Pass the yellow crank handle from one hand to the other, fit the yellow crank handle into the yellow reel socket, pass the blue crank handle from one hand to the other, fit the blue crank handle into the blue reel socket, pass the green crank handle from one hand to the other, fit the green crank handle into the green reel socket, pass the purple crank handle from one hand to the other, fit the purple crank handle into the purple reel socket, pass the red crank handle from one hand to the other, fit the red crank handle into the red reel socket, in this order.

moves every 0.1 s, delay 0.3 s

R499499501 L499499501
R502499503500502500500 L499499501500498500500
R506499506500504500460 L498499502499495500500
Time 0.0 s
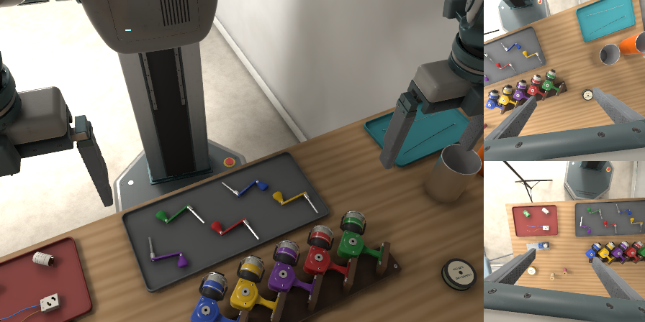C553 R440620321500600500597500526128e368567367 L571637357500600500597500526128e594582439

R515499512500509499460 L498499503499489501500
R526499519501514498460 L497498504498483501500
R536499526501517498460 L497498505498479502500
R542499530501519498466e526490501 L496499505497477502500
R544504531501519498500e529490501 L496499505497476502500
R545510532502520498500e529493500 L495499505497476503460
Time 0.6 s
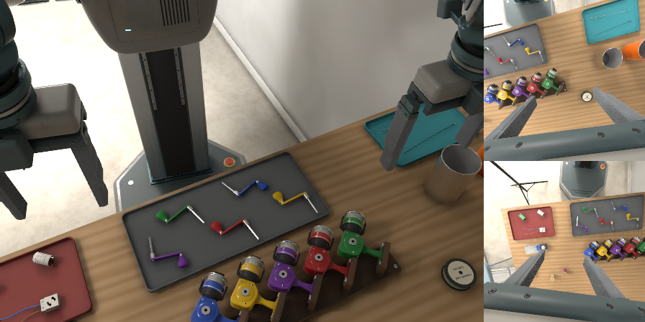C553 R448620326501600501599499511054e372565367 L570636358499600498590502543128e595582440

R544522532502520498500e529499497 L495499506498476503460
R544532532502519498500e529503495 L495499505498477503460
R543542531502519498500e530508493 L495499505498478503460
R542546530502518498500e531511493 L495498505498478503460
R542548530502518498500e533512493 L495499505498478503479
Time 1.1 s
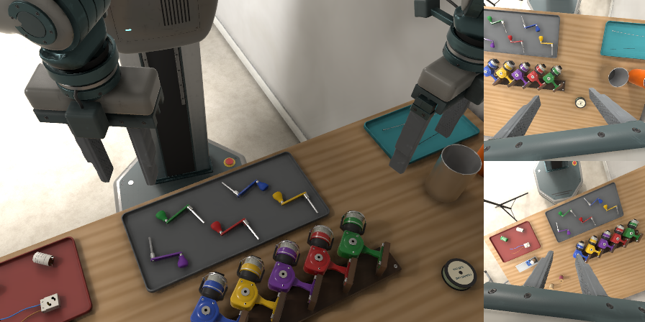C553 R465625338503600502599497485050e384562367 L569637360497600494572507569087e597582445

R541548530502518498500e535513494 L495499505499478504500
R541548529502518498500e538514494 L495498505499478504500
R541548529502518498500e540515495 L495498505499478504500
R541548529502518498500e542516497 L495498505499478504500
R541548530502518498500 L495499506499479504500
